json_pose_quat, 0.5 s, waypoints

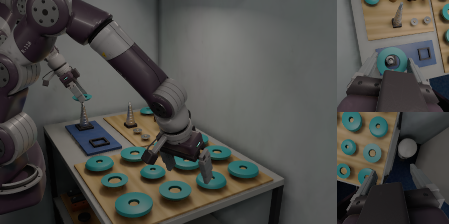R 432 -375 176, 37 17 -91, 42 -91 0, 94. L 406 406 160, 50 -18 -85, -33 -94 0, 82. Base. Camera 24 -967 579, 48 81 -33, 86 -51 1
{"right": {"position": [0.432, -0.375, 0.176], "rotation": [0.044, -0.955, -0.210, -0.206], "gripper": 0.094}, "left": {"position": [0.406, 0.406, 0.160], "rotation": [0.047, 0.948, -0.161, 0.271], "gripper": 0.082}, "base": [0.000, 0.000, 0.000]}

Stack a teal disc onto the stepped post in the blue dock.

{"right": {"position": [0.431, -0.375, 0.176]}, "left": {"position": [0.405, 0.405, 0.111], "rotation": [0.047, 0.948, -0.161, 0.272], "gripper": 0.070}}
